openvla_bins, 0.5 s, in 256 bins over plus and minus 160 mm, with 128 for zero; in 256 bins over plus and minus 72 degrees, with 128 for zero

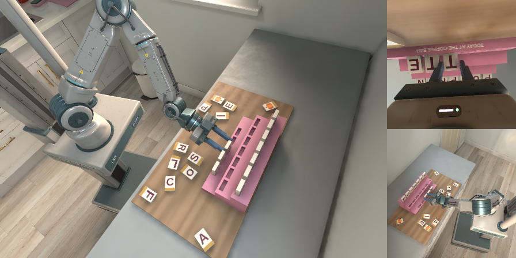R 114 55 734, 81 58 2, 52 -74 42, 40. Base. Camera 718, -11 -55 -83

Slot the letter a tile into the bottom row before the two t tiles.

103 124 118 113 104 130 92 128 128 128
